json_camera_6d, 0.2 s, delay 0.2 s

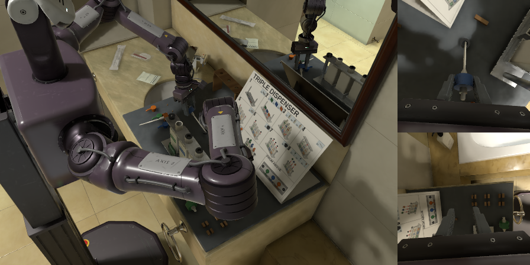R 123 147 1025, 29 69 66, -83 53 -18, 35. L -38 -95 1419, 14 75 64, -58 59 -56, 35. Base. Camera 1080, 1 -68 -73
{"right": {"position": [0.123, 0.147, 1.025], "rotation": [0.473, 0.500, -0.726, -0.831, 0.527, -0.179], "gripper": 0.035}, "left": {"position": [-0.038, -0.095, 1.419], "rotation": [0.802, 0.296, -0.519, -0.581, 0.587, -0.563], "gripper": 0.035}, "base": [0.000, 0.000, 0.000]}

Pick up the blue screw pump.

{"right": {"position": [0.123, 0.148, 1.025], "rotation": [0.473, 0.500, -0.725, -0.831, 0.527, -0.179], "gripper": 0.035}, "left": {"position": [-0.015, -0.097, 1.394], "rotation": [0.810, 0.493, -0.317, -0.579, 0.587, -0.566], "gripper": 0.000}, "base": [0.000, 0.000, 0.000]}
